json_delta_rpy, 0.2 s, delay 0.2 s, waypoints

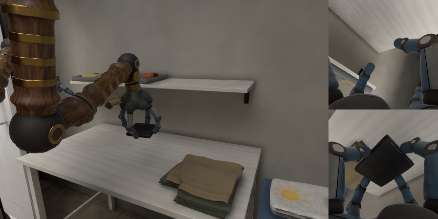R 524 -123 232, 23 1 -97, 97 9 23, 84, tips 0 -49 178, 61 0 178, 0 54 178, -62 0 178. L 510 405 348, 53 -2 -84, -84 -5 -53, 69, tips 0 44 179, 146 0 157, 0 -45 179, -146 0 158. Base. Camera -216 -629 545, 85 45 -25, 46 -89 -3

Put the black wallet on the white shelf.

{"right": {"position": {"x": 12.1, "y": -5.0, "z": 29.5}, "rotation": {"roll": 0.2, "pitch": -2.3, "yaw": -0.5}, "grip": 0.35, "thumb": {"thumb_x": 0.0, "thumb_y": 14.1, "thumb_z": -5.0}, "index": {"index_x": -24.0, "index_y": 2.8, "index_z": -6.0}, "middle": {"middle_x": 1.0, "middle_y": -25.0, "middle_z": -8.0}, "ring": {"ring_x": 23.1, "ring_y": 1.7, "ring_z": -5.0}}, "left": {"position": {"x": -0.3, "y": 0.2, "z": -0.1}, "thumb": {"thumb_x": 0.0, "thumb_y": 0.1, "thumb_z": 0.0}, "index": {"index_x": 0.1, "index_y": 0.0, "index_z": -0.1}, "middle": {"middle_x": 0.0, "middle_y": -0.1, "middle_z": 0.0}, "ring": {"ring_x": -0.3, "ring_y": 0.0, "ring_z": -0.1}}, "base": {"forward": -0.1, "left": 0.3, "turn_left": 0.0}}
